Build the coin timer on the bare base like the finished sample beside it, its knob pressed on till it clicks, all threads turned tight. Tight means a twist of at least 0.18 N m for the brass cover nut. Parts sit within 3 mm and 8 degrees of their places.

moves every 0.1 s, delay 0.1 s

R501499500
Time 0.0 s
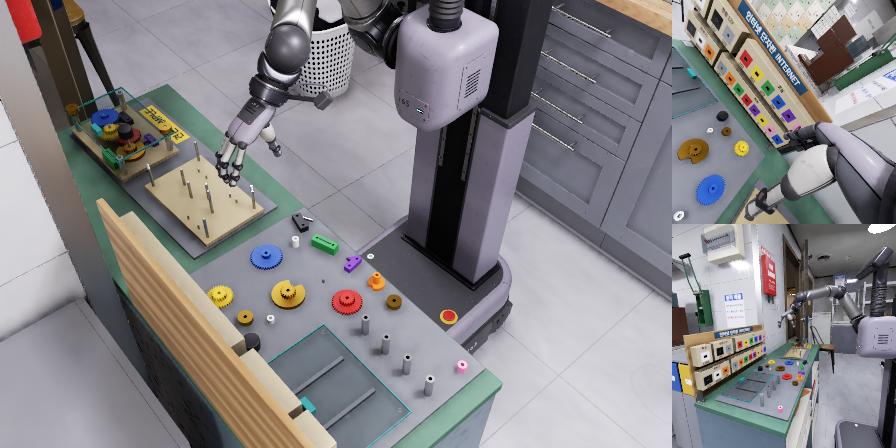C547 R465696470500600500427500432081t513490603i518589604m503590605r489590602e493643561

hold
Ri501500500r500491501
Rm501500500r500464495
Ri502500500m502500500r502446473
Rr502456456
Rr502480460
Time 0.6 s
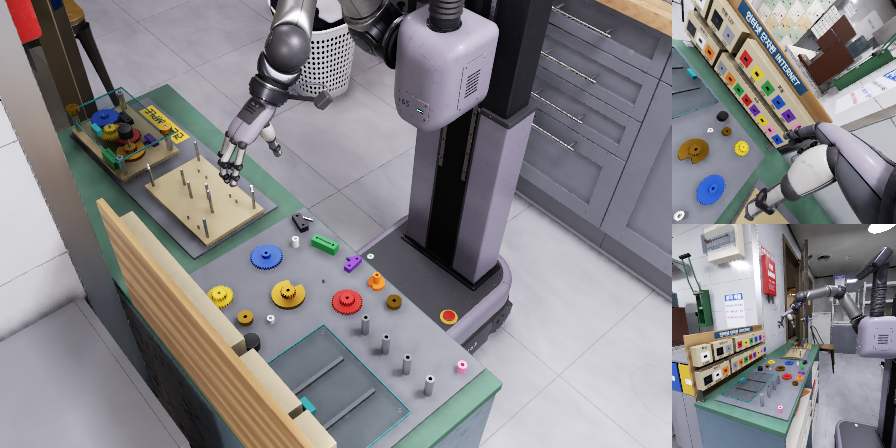C547 R465696470500600500427500432081t513490603i519589604m504590605r489554597e493643561

Rr501497478
hold
Rr500500497
R501497500
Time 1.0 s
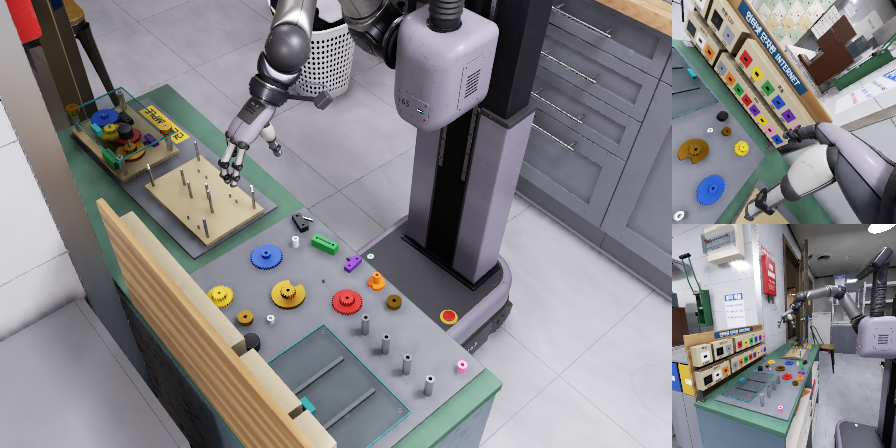C547 R465696470500600500427500432081t513489603i520589604m505590605r492534557e493643561

R501490500e500491500
R501482500e500482500
R501477500e500476500
R501479500e500478500
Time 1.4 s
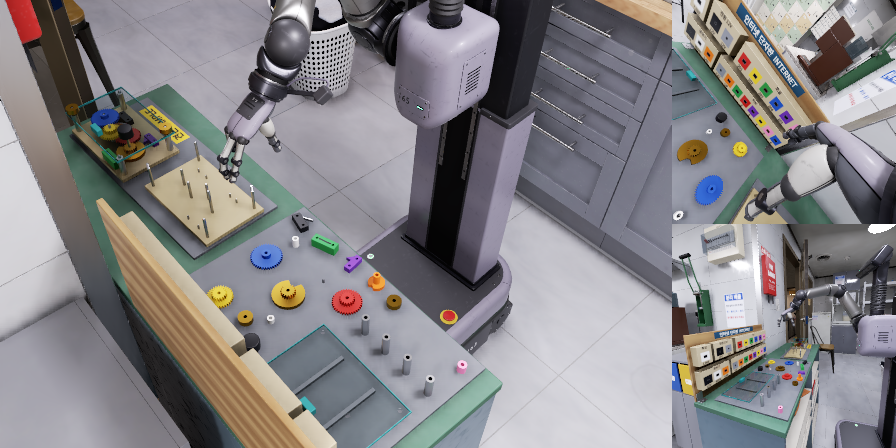C547 R465693470500600500427500432081t513489603i520589604m505590605r491534555e493641561

Re500485500
hold
hold
hold
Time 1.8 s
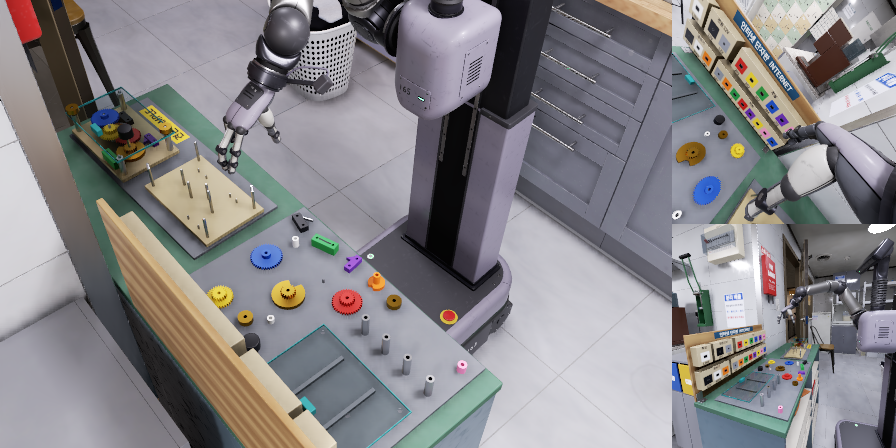C547 R465689470500600500427500432081t513489603i520589604m505590605r491534555e493635561

hold
R523506497
R545514495
R565521493
R572524492
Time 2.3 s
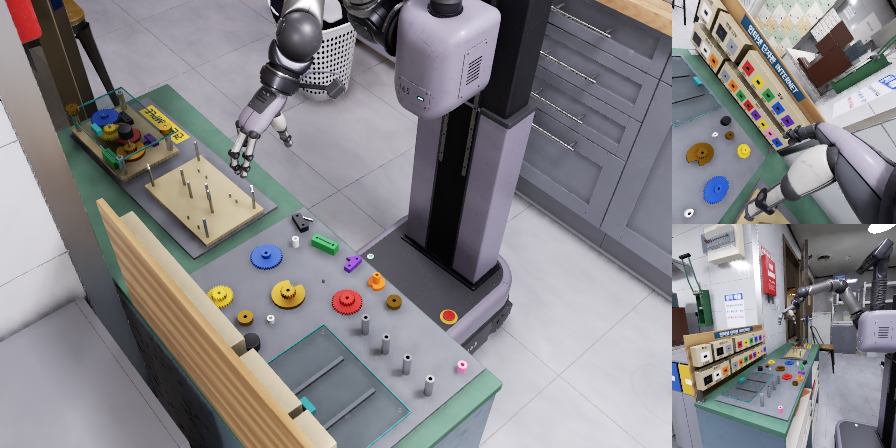C547 R472691469500600500427500432081t513489603i520589604m505590605r491534555e495634560

R573525492e538496485
R572526492e529501484
R573526492e519505482
R573526492e512509478
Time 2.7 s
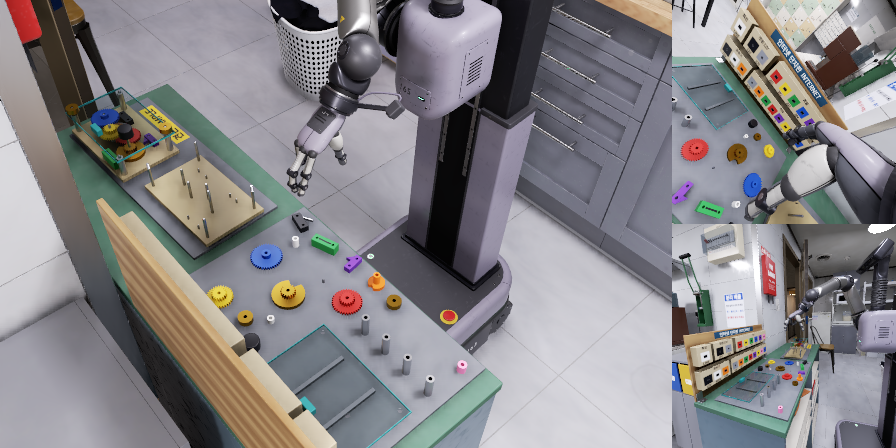C547 R495699466500600500427500432081t513489603i520589604m505590605r491534555e507632556

R573525492e508513474
R570524493500500500500e506516472
R551517495e504513478
hold
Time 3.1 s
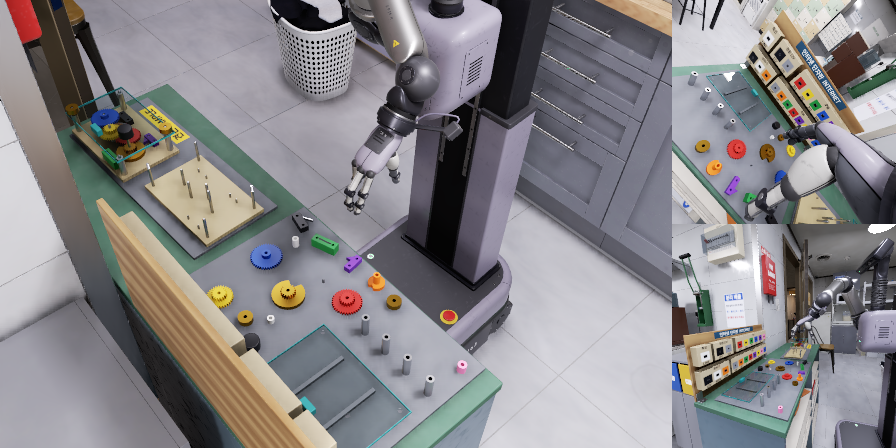C547 R518707464500600500427500432081t513489603i520589604m505590605r491534555e511636548

R512503499
hold
R501500500
hold
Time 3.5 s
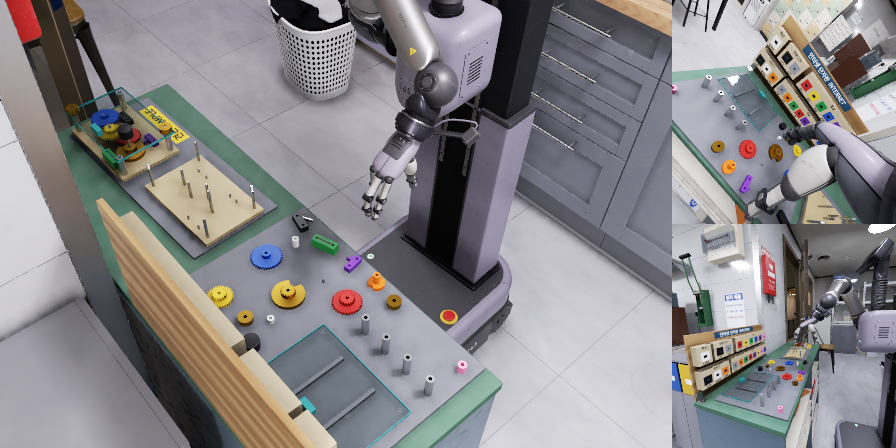C547 R522709463500600500427500432081t513489603i520589604m505590605r491534555e512638545

hold
B501506497
B503517493
B505529488
B507540484
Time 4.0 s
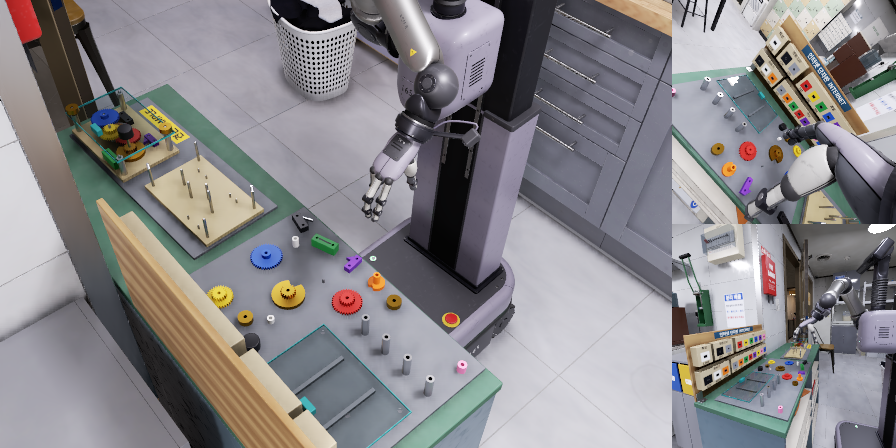C547 R523709461500600499426500433081t513489603i520589604m505590605r491534555e513638543

B509549480
B510556477
B511561475
B512564473
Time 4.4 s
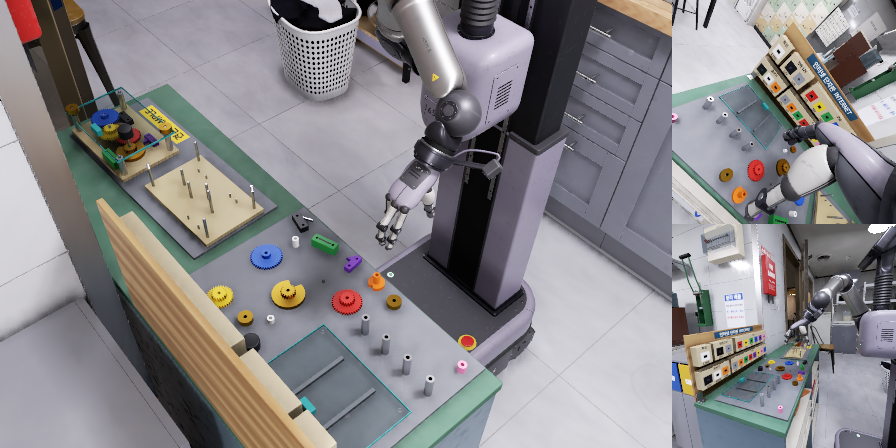C547 R528709444500600500422500438081t513489603i520589604m505590605r491534555e522638529

B512565473
B511563474
B510559476
B510552478
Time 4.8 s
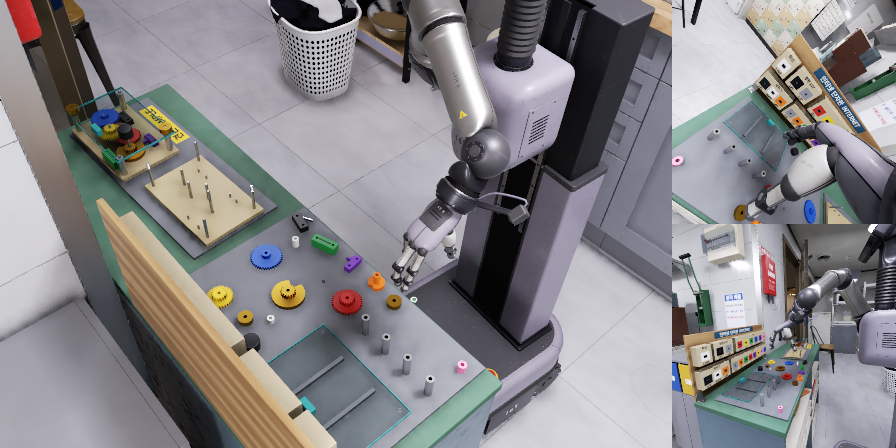C547 R534709423500600500417500444081t513489603i520589604m505590605r491534555e534638508

B508544481
B506534485
B504523490
B502511495
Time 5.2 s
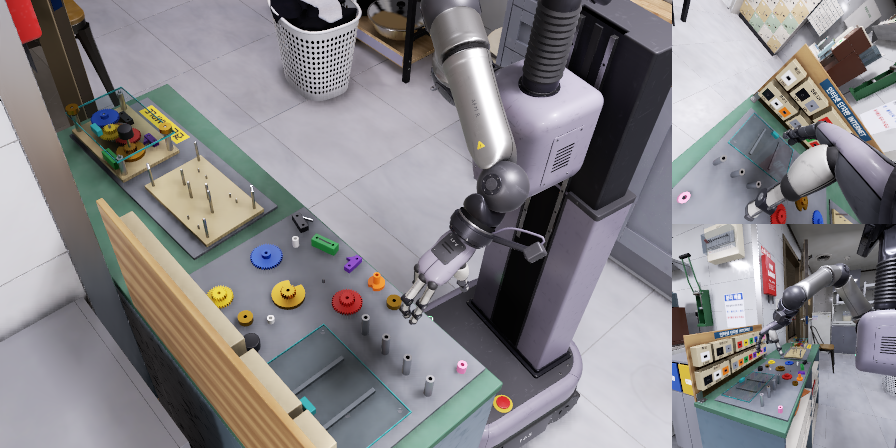C547 R536709409500600500414500448081t513489603i520589604m505590605r491534555e542638493

hold
hold
hold
hold
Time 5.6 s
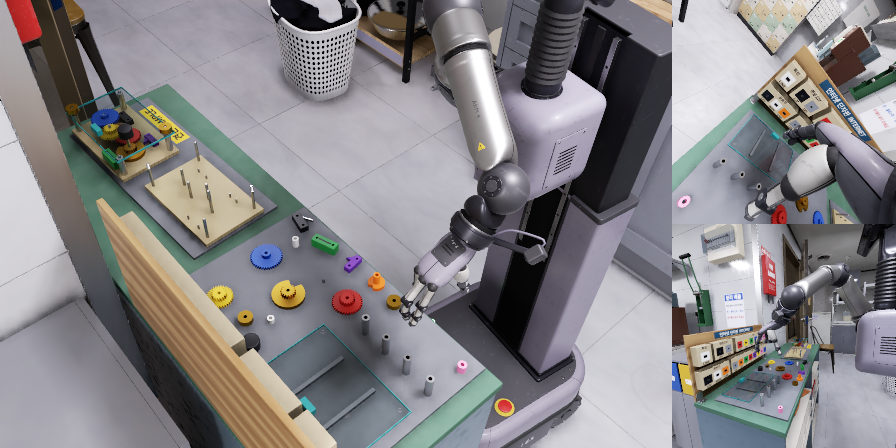C547 R536709409500600500414500449081t513489603i520589604m505590605r491534555e542638491

hold
hold
hold
Re496502500
Re482507499
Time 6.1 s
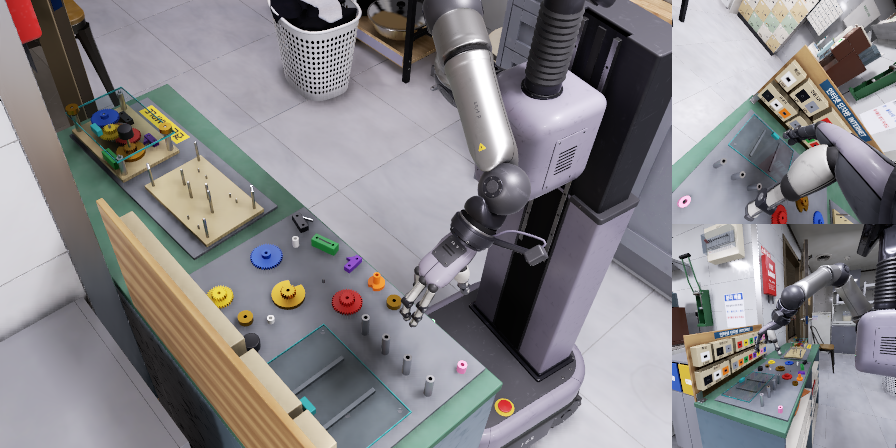C547 R536709409500600500414500449081t513489603i520589604m505590605r491534555e542638491

Re468514497
Re459521495
R500500500e456527494
Re457533493
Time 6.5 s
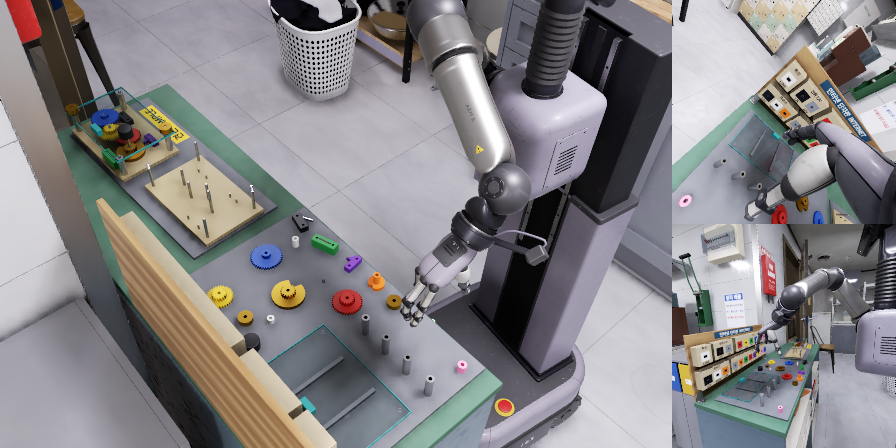C547 R536709409500600500414500449081t513489603i520589604m505590605r491534555e535641490

Re460537492
Re463540490
R500499499t500502501i500496501m500498500e468542489
R500494488500496500500t500511501i500487501m500489500e480535487
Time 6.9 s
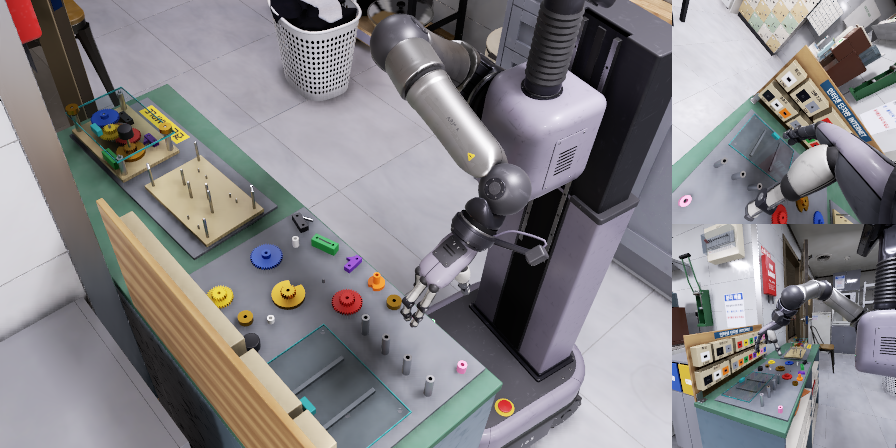C547 R536709409500600500414500449081t513489603i520589604m505590605r491534555e522652488

R501489476500491500500t500511501i500486501m500488500e495524484
R502499473500490500500t500513500i500489500m500488500e502517485
R502517479500492500500t500511500i500490500m500488500e502515487
R502534488500495500500t500513500i500489500m500488500e499517490
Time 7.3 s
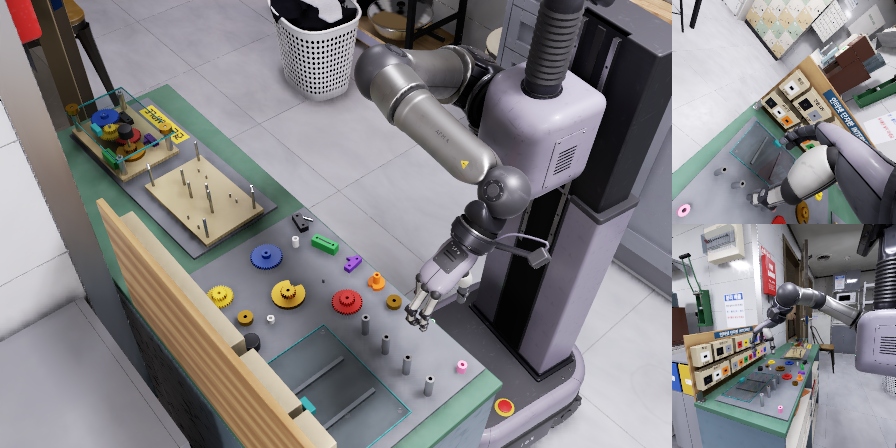C547 R536707403500600500418500443063t513501604i520575606m505578605r491534555e518661483

R501542495t500514500i500489500m500488500e496518493
R501545499t500512500i500490500m500488500e495518494
R501546500t500510499i500495499m500495499e496517494
R501546500t500499500i500497500m500498500e496520493
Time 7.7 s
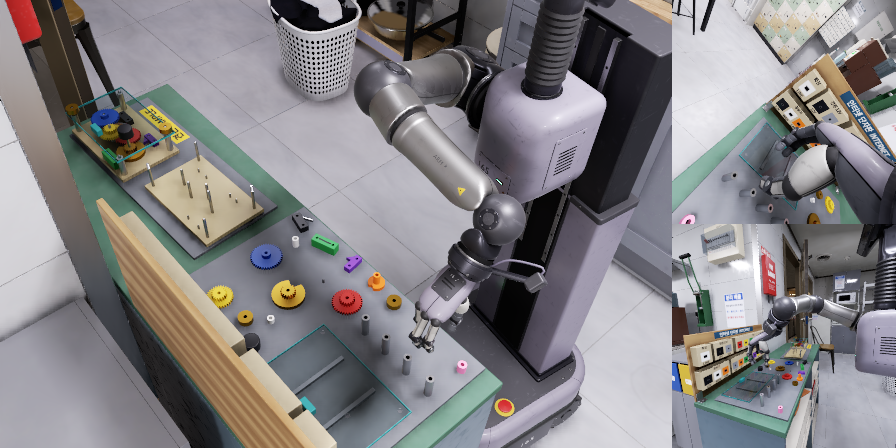C547 R536719400500600500420500440034t513516605i520562606m505563605r491534555e517667480

R501546500t500504499i500496499m500497499
R501546501t502524492i499486497m500486496r500500498
R501546501t500503500i500498500m500499500r500500501
R501536501t500496501i500503501m500502501r500500501
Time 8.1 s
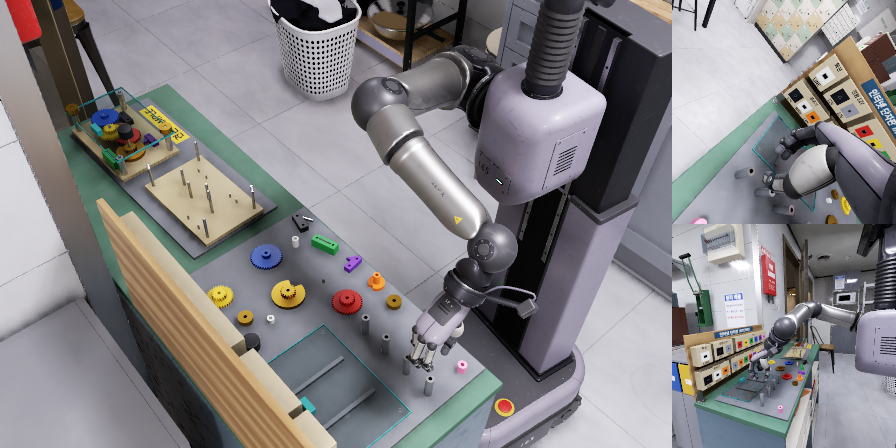C547 R536734400500600500420500440018t513525603i520555604m505557604r491534555e516673478

R500523500
R500511500
hold
hold
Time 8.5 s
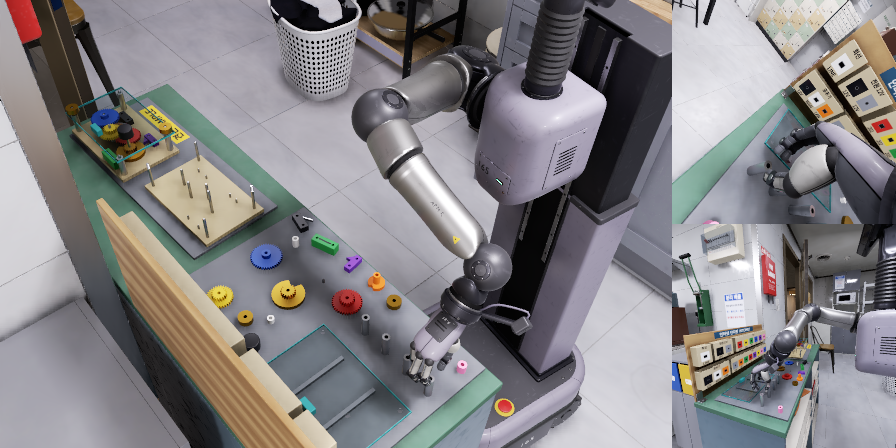C547 R536743400500600500420500440024t513522604i520557605m505558605r491534556e516676476

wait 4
R501499501
hold
hold
hold
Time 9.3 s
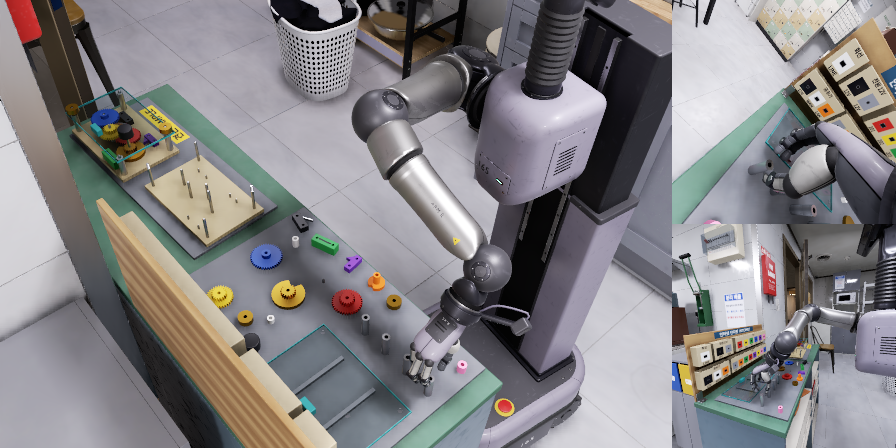C547 R536743400500600500420500440024t513521604i520558605m505558605r491534556e516676476

R500504500
R500509500
R500513500e499509498
R500514500t500503500i500496500m500496500e499509498
R500512500t500504500i500495500e499509498
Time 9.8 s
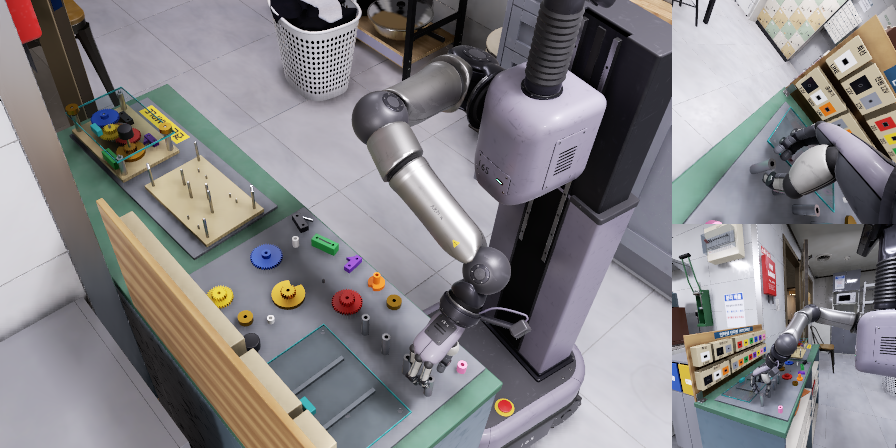C547 R536746400500600500420500440024t513521604i520558605m505558605r491534556e516678476

R501509500i500495500m500495500
R501505500t500503500i500494500m500495500
Rt500503500i500495500m500495500
Ri500494500m500495500
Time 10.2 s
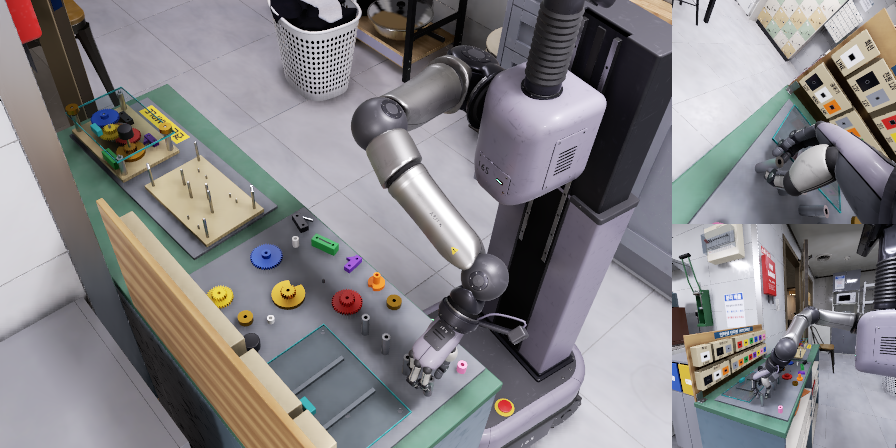C547 R536749400500600500420500440015t513525604i520552606m505553605r491534556e516680475

Rt500503500i500494499m500495500
Rt500503500i500494499m500495500
Rt500501500i500499500m500499500
Rt500505498i499498499m500498498r500500499
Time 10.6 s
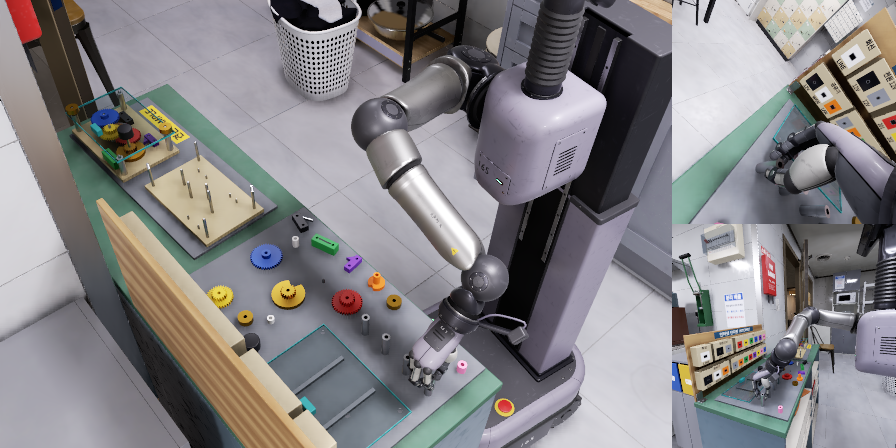C547 R536749400500600500420500440008t513526604i520546605m505548606r491534556e516680475

Rt501510497i499497498m500497497r500500497
R500498500t501511496i499495498m500495497
R500492500t501510497
R499476501r500500498
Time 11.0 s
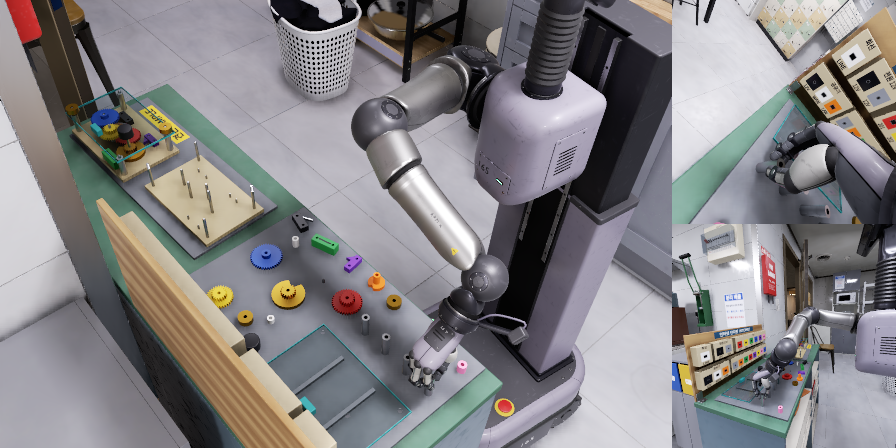C547 R536749400500600500420500440006t513528604i520545605m506548605r491534553e516680475

R497459503m499494498r500500498
R491448509499501501500r500500498e491474518
R483445517499503501500e486473525
R471454527500505500500r500500498e479477533
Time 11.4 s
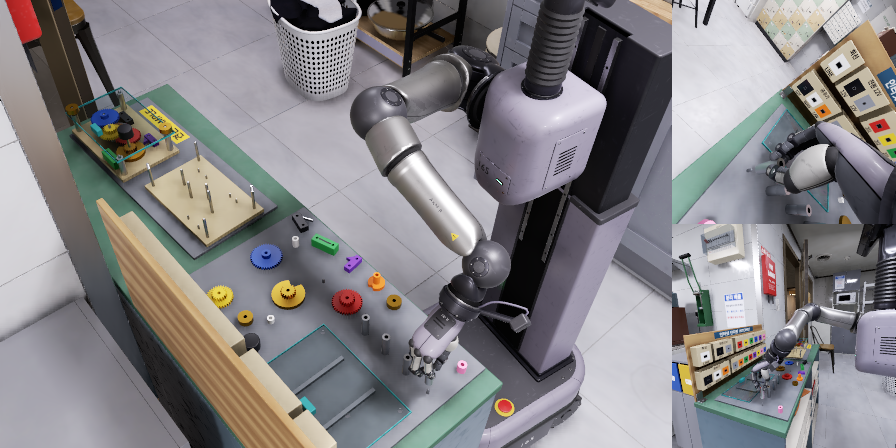C547 R535739401500600500420500440005t514529604i520544605m505548605r491534551e515674478

R461464536500506500500e474480541
R453478543500507500500e470486548
R448488547500508500500t499509497m500494497r500501498e470491551
R446496549501508500500e471496554
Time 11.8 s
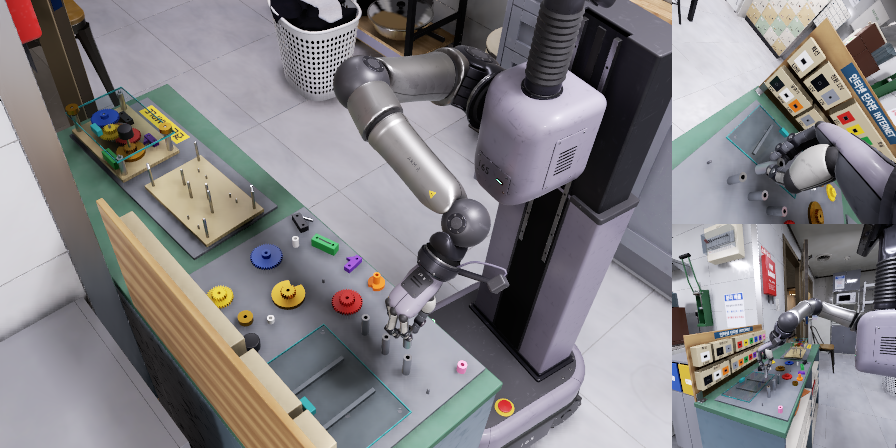C547 R524727411500600499417499445005t514529604i520544605m505548605r491534549e508668490

R445498549501508500500e474499555
R445499550501508500500e478502556
R445499550500509500500r500501499e482503557
R446500550500509500500e485506557
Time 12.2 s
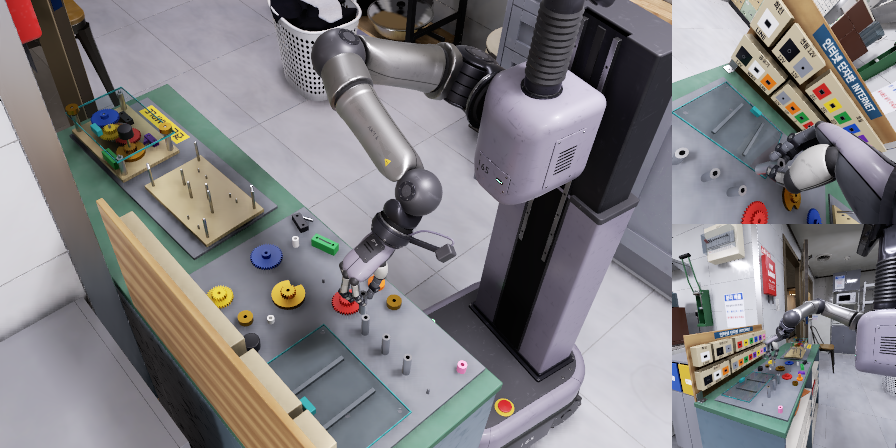C547 R507726426500600500412500452005t513529604i520544605m505548605r491535548e499667507

R446500550500509500500e489506557
R446500549500508500500e493507555
R446500549500508500500e496509554
R445499549501508500500e499510552
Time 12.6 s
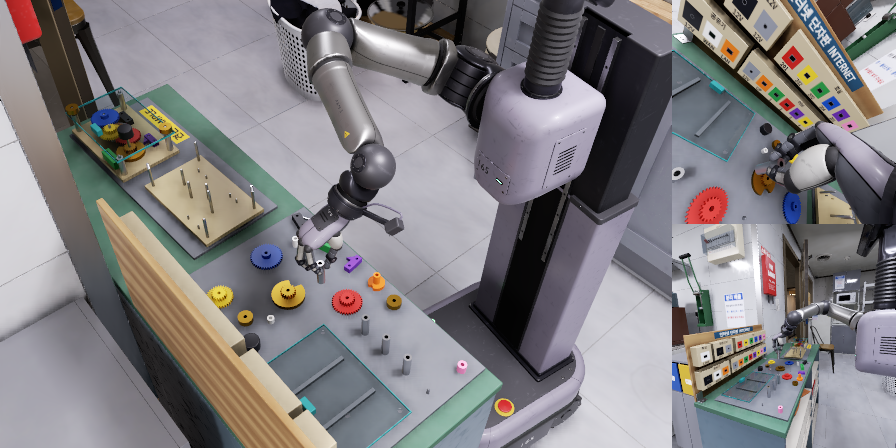C547 R490726442500600499408500461005t513529604i520544605m505548605r491536547e495669526

R445499550501509500500e501512549
R445500550501509500500e503514546
R445500549500509501500
R446500549500508501500
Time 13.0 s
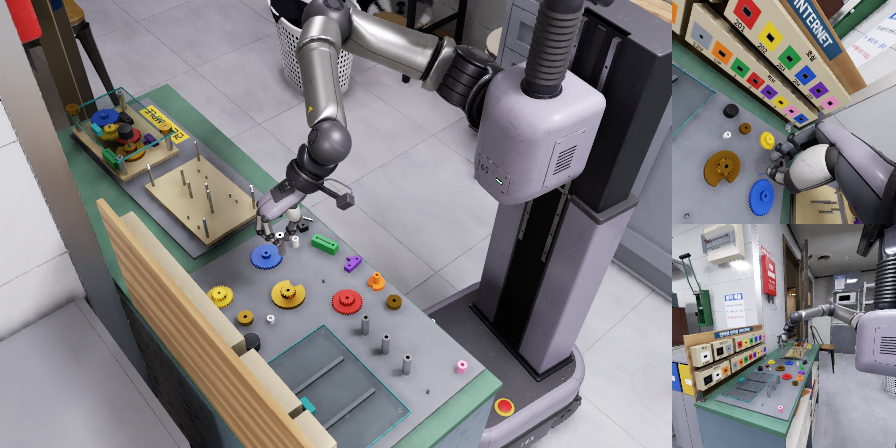C547 R472726458500600500405500469005t513529604i520544605m505548605r491536547e495672542

R446499549500508501500
R446499549500508500500
R445499549500509500500
R445499550501509500500e506511521
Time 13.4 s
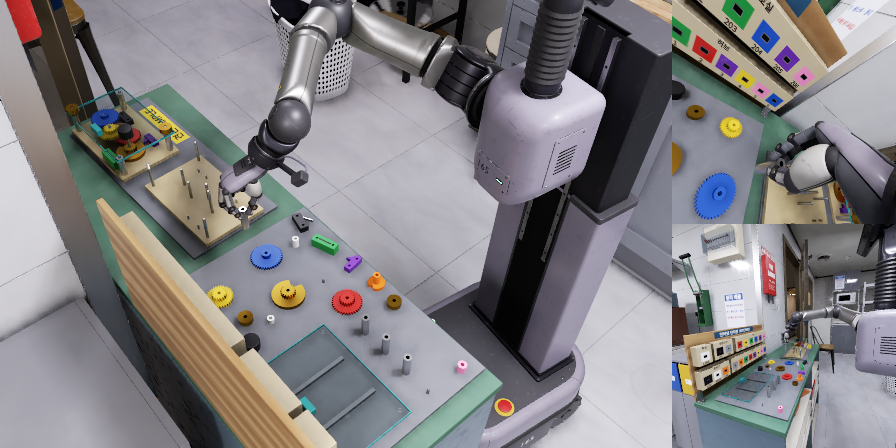C547 R452726476500600499402500479005t513529604i520544605m505548605r491536547e498677555

R445499550501509501500e505511517
R445499550501509501500e503510512
R445499549500508501500e502508508
R446499549500508500500e500506503
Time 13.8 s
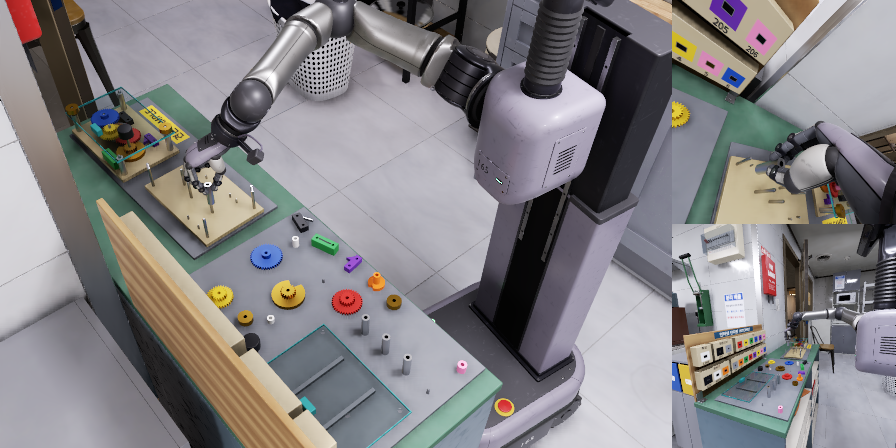C547 R435726492500600500401500488005t513529604i520544605m505548605r491536547e499680559

R446500549500508500500m500493496e498505498
R446499549500509501500e495504492
R446500549500509501500e493505487
R449503546500508501500
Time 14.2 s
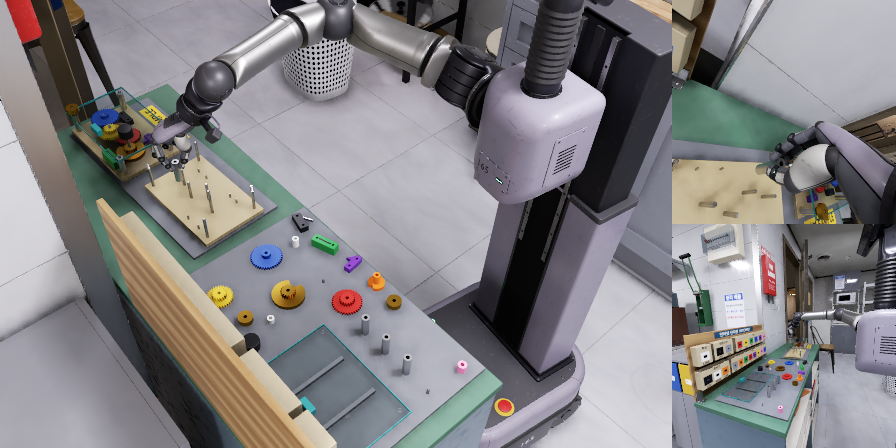C547 R420726506501600499400501496005t513529604i520544605m505548605r491536547e499681559

R454506542500507501500
R468507529
R483506516501503501500
R494503506
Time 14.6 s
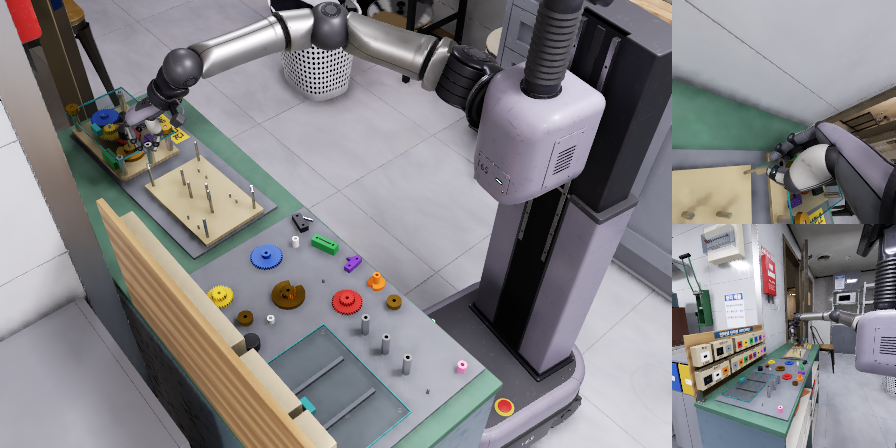C547 R405728520500600499400500504005t513529604i520544605m505548605r491536547e496683553

R499501502
hold
hold
hold
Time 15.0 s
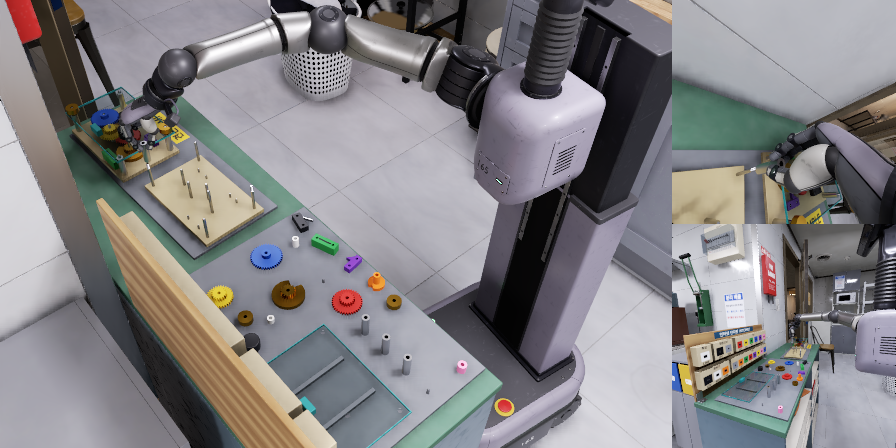C547 R403729521500600500400500505005t513529604i520544605m505548605r491536547e495683551

hold
hold
hold
R502498499i499498499
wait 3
R500500498501500500500
R499501496502500500500
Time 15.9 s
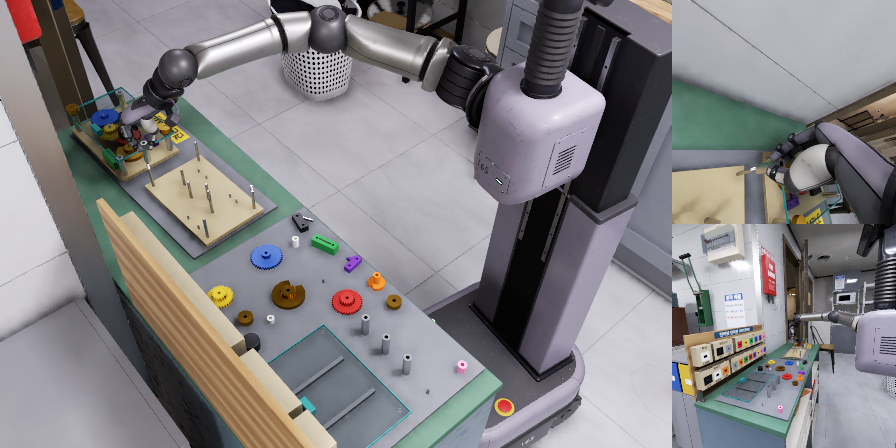C547 R403729521500600500400500505005t513529604i519545605m505548605r491536547e495683551

R499502496
R500503498
R501503499
R501505499
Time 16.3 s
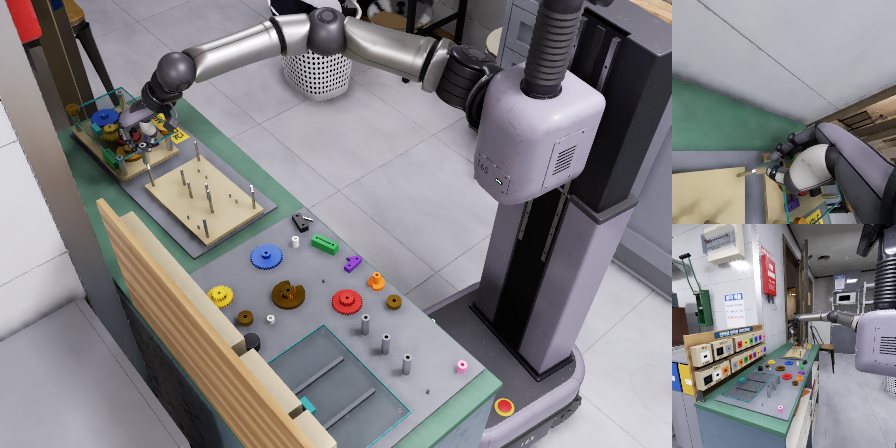C547 R402730521500600502400500505005t513529604i519545605m505548605r491536547e495683550

R501510499
R501515499
R501519499
R501522500
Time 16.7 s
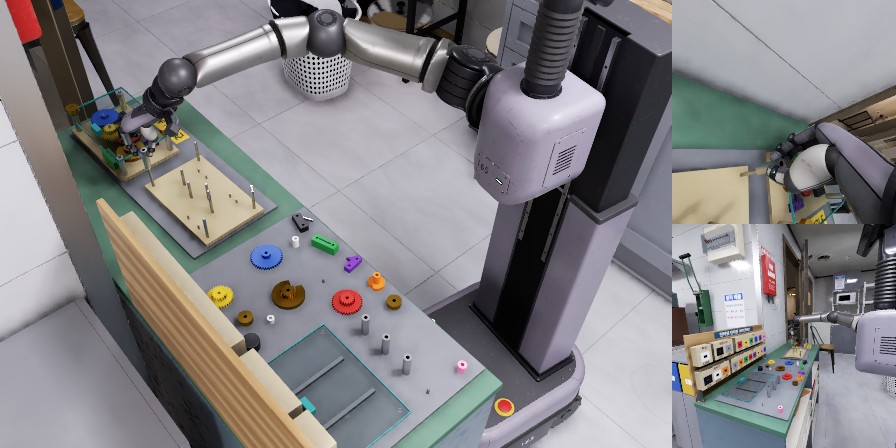C547 R402733520500600502400500505005t513529604i519545605m505548605r491536547e495684550

R501523500
R501523500
R501522499
R502521500
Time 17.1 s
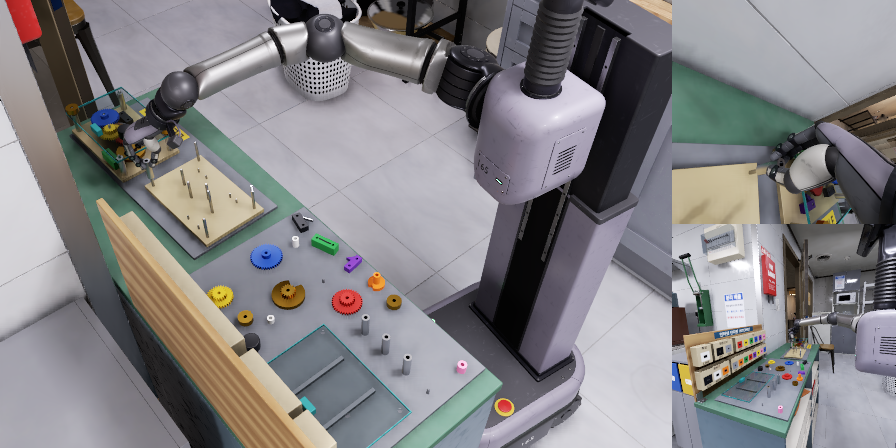C547 R402741520500600502400500505005t513529604i519545605m505548605r491536547e494687550

R501516500
R501511499
R501505499
Ri500498500
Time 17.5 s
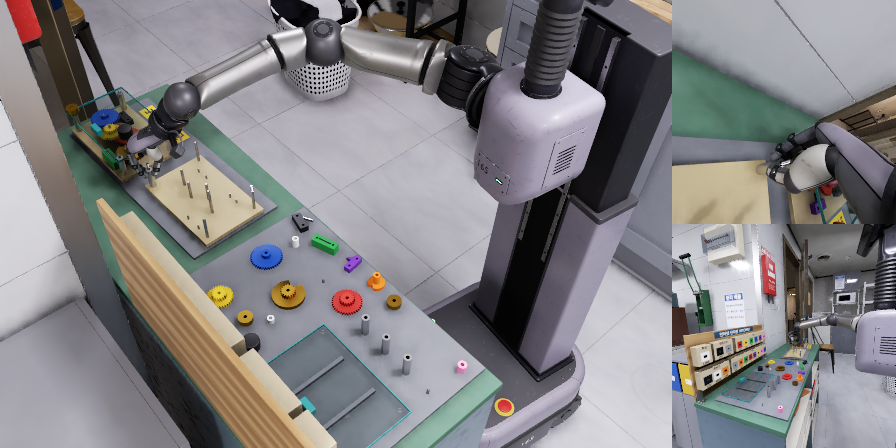C547 R402746520500600502400500505005t513529604i519544605m505548605r491536547e494689549

hold
hold
R501499500t500505499i500499500m500496499
R501498500t500499500i500500499m500499500
Rt500498500i500502500m500501500
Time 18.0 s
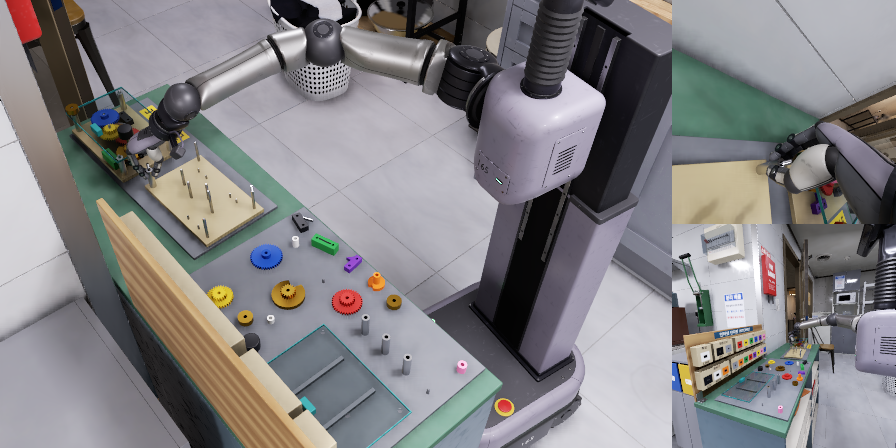C547 R402746520500600502400500505005t513529604i520545605m506549605r491536547e494689549

R501498499t500497500i500503500m500503500
Rt500497500i500505500m500504499
R501494499t500493500i500511500m500508500r500499502
R502478499t500495500i500510500r500499504e500496503
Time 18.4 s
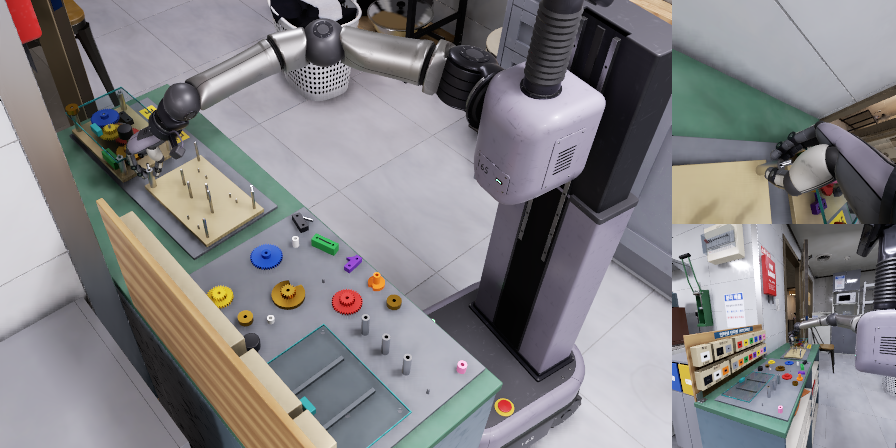C547 R402746520500600502400500505013t513525604i520548605m506552605r491536547e494689549

R506462498500501500500i500508500r500498506
R522460490500504500500r500499505
R541470480500507500500r500499504
R557483472500510500500t500500501r500500503
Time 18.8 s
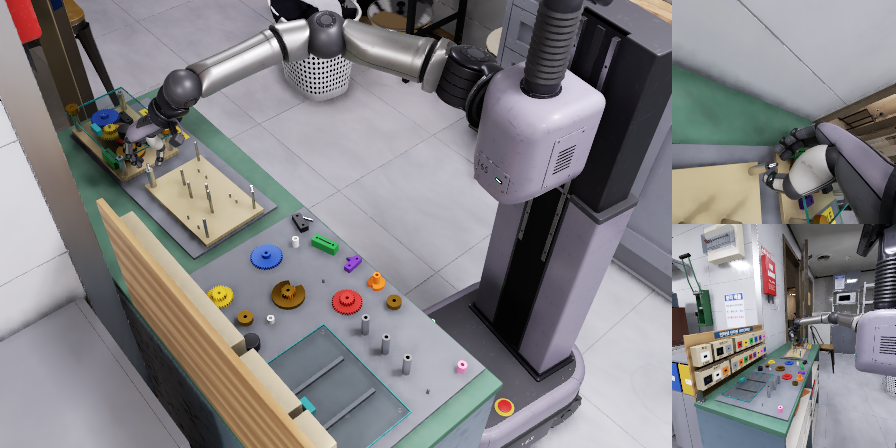C547 R405737519500600502400500507024t513521604i520558605m506558605r492534553e495686551

R565491468499512500500e512491524
R568496466499513500500e510494518
R569498465499513500500e506497511
R570499464499513500500
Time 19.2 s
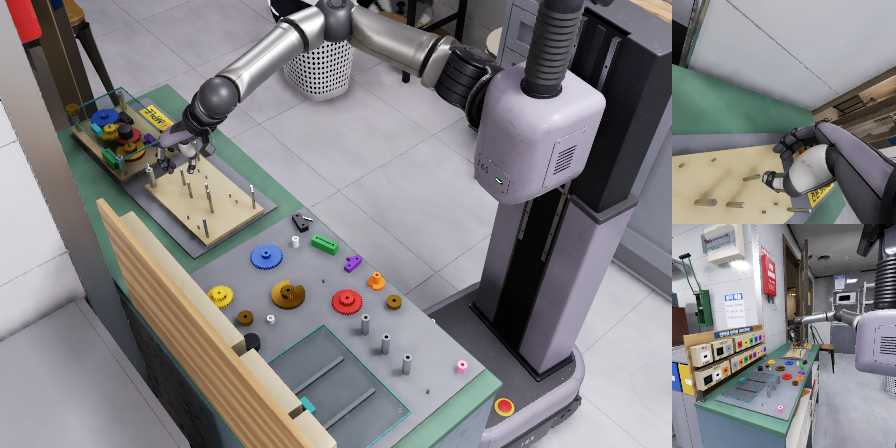C547 R425734509500600501402500520025t513521605i520558605m506558605r491534555e499682559

R570499465499513500500
R570499465500512500500
R570500465500512500500
R571500464500513499500
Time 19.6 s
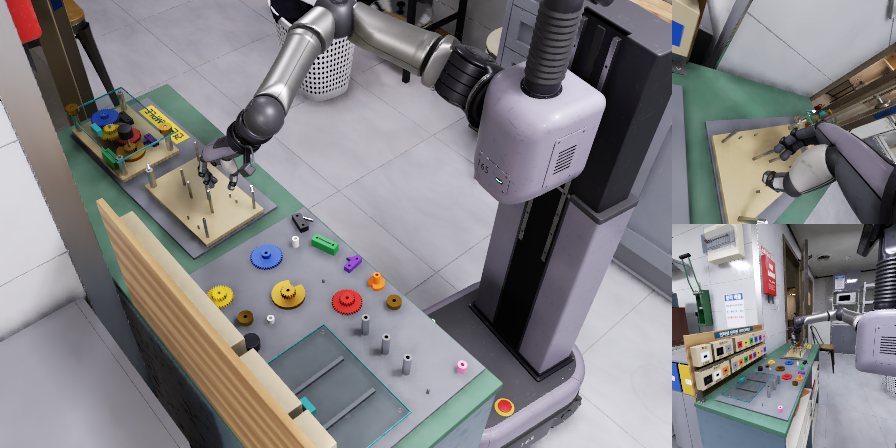C547 R446734497499600500406500533025t513521605i520558605m506558605r491534555e499680559

R571500464500513499500e490491469
R570500464500513499500
R570500464500513500500e491485456
R570500464500512500500e496473447
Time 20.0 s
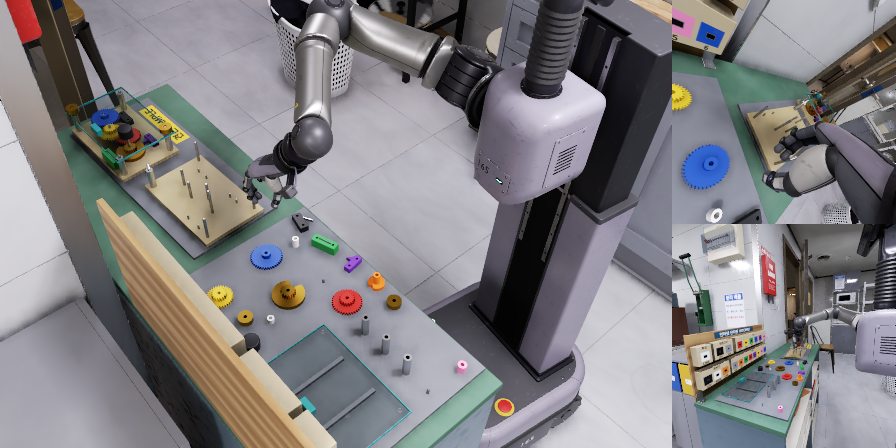C547 R468734486500600500411500546025t513521605i520558605m506558605r491534555e497676551

R570500464500512500500e503463440
R569503466500512499500e509462435
R565508468500512499500e514466433
R557520473501511499500e512482437
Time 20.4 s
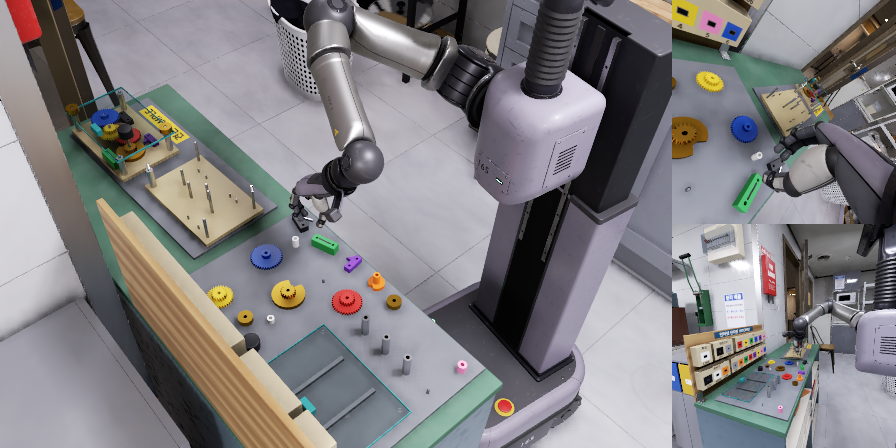C547 R490734474500600499418500557025t513521605i520558605m506558605r491534555e496667533

R546531478501509500500e508499443
R532542484500507500500e502514454
R520545490e498521465
R511536495
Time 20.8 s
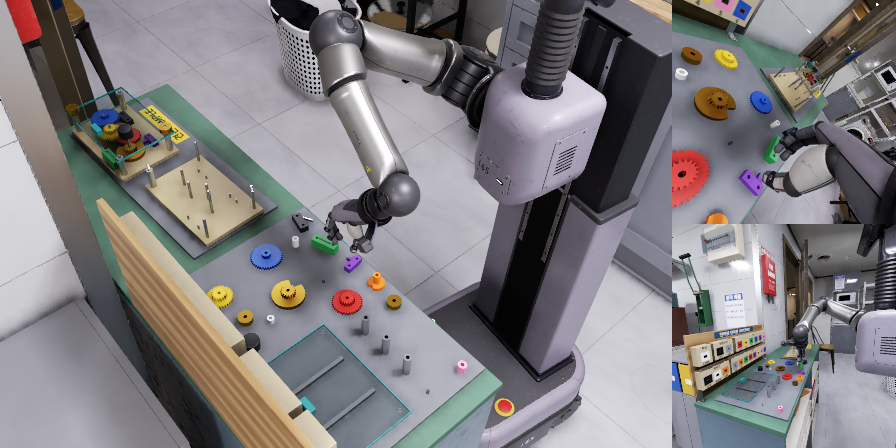C547 R503744467499600500424500565025t513521605i520558605m506558605r491534555e499664514

R506523498
hold
hold
hold
